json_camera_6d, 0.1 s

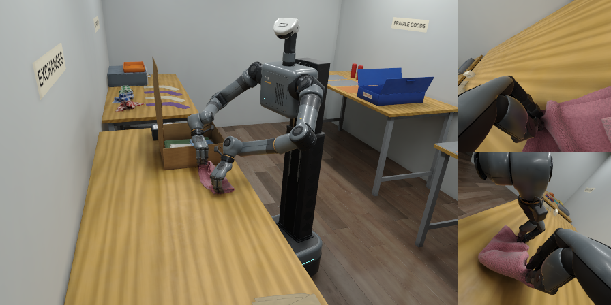R -125 48 1751, 4 97 25, 25 23 -94, 0, tips 16 33 123, 24 49 124, 6 48 125, -13 48 121. L -56 173 1656, -2 91 41, 51 -34 79, 0, tips 16 -33 123, 24 -49 124, 6 -49 125, -13 -48 121. Base. Camera 860, 1 -91 -41
{"right": {"position": [-0.125, 0.048, 1.751], "rotation": [0.967, -0.095, 0.235, 0.250, 0.229, -0.941], "gripper": 0.000, "thumb": [0.016, 0.033, 0.123], "index": [0.024, 0.049, 0.124], "middle": [0.006, 0.048, 0.125], "ring": [-0.013, 0.048, 0.121]}, "left": {"position": [-0.056, 0.173, 1.656], "rotation": [-0.858, -0.222, 0.463, 0.513, -0.344, 0.786], "gripper": 0.000, "thumb": [0.016, -0.033, 0.123], "index": [0.024, -0.049, 0.124], "middle": [0.006, -0.049, 0.125], "ring": [-0.013, -0.048, 0.121]}, "base": [0.000, 0.000, 0.000]}

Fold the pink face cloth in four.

{"right": {"position": [-0.125, 0.044, 1.748], "rotation": [0.967, -0.095, 0.235, 0.250, 0.229, -0.941], "gripper": 0.000, "thumb": [0.021, 0.066, 0.108], "index": [0.022, 0.028, 0.113], "middle": [0.006, 0.038, 0.119], "ring": [-0.013, 0.047, 0.121]}, "left": {"position": [-0.055, 0.161, 1.642], "rotation": [-0.808, -0.253, 0.532, 0.589, -0.323, 0.741], "gripper": 0.000, "thumb": [0.021, -0.066, 0.108], "index": [0.022, -0.028, 0.113], "middle": [0.006, -0.038, 0.118], "ring": [-0.013, -0.048, 0.121]}, "base": [0.000, 0.000, 0.000]}
